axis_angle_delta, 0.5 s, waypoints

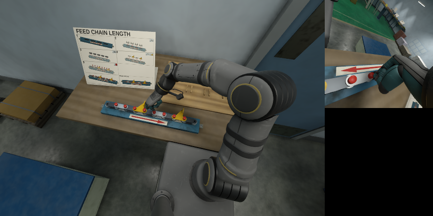R 303 286 932, 0 0 -100, -65 76 0, 0, tips 18 37 68, 14 40 105, 5 37 63. Base. Head 13 60. Camera 4 174 1491, 49 11 -87, 23 -97 0

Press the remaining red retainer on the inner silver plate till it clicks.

position: -0.1 0.2 0.4; rotation: 0.08 -0.41 0.91 0.2; thumb: 0.0 0.0 0.1; index: 0.0 0.0 0.0; middle: 0.0 0.0 0.0
base: 0.0 0.0 0.0
